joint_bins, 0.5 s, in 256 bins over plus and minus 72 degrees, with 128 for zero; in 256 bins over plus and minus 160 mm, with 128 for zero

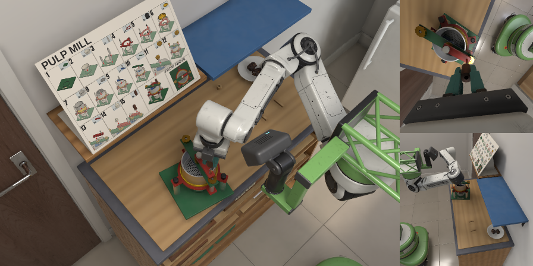R joints 28 108 -72 132 115 -90 -12, 651 216 303, 0 1 -100, -87 -49 0, 21. Torso joints 401. Base. Camera 260 621 1359, 39 -36 -85, -67 -74 0

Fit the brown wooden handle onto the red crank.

128 128 127 130 126 129 130 0 128 128 128 128
